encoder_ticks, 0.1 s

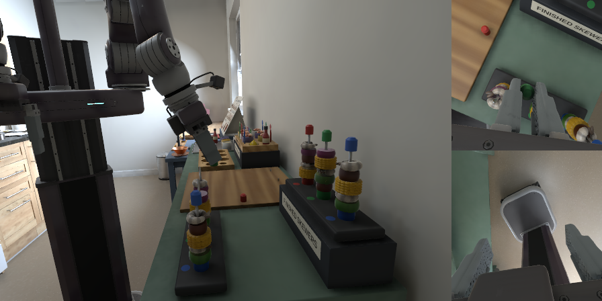R joints -17 7 34 122 0 16 32, 309 -114 231, 0 0 -100, -26 -97 0, 94. L joints -5 42 15 99 -52 31 -53, 481 239 187, 10 40 -91, 96 -27 -1, 17. Torso joints 888. Base. Camera 921 -23 317, -81 55 -23, 57 82 -4
1858,2126,2440,3442,2046,2231,2411,94,1986,2525,2222,3175,1451,2397,1446,17,888,0,0,2048

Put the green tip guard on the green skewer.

1858,2126,2440,3442,2048,2231,2408,94,1917,2561,2183,3124,1551,2451,1411,0,888,0,0,2048
